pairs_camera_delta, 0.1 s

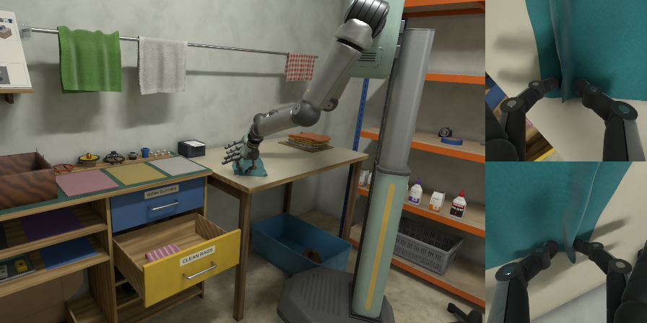R 0 -32 1821, -40 80 44, -89 -24 -39, 17, tips 0 -18 145, 23 100 132, 0 17 147, -23 102 129. L 5 39 1595, -27 76 59, 94 35 -1, 18, tips 0 19 145, 23 -102 129, 0 -17 147, -23 -103 129. Base. Camera 1286, 6 -96 -29

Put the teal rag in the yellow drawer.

R: position x=-1 y=+0 z=-1 grip=+3 thumb thumb_x=+0 thumb_y=-1 thumb_z=+0 index index_x=+0 index_y=+4 index_z=-4 middle middle_x=+0 middle_y=+1 middle_z=+0 ring ring_x=+0 ring_y=-1 ring_z=+1 | L: position x=-2 y=-1 z=+0 grip=+3 thumb thumb_x=+0 thumb_y=+1 thumb_z=+0 index index_x=+0 index_y=+0 index_z=+0 middle middle_x=+0 middle_y=-1 middle_z=+0 ring ring_x=+0 ring_y=+0 ring_z=+0 | base forward=+0 left=+0 turn_left=+0.0
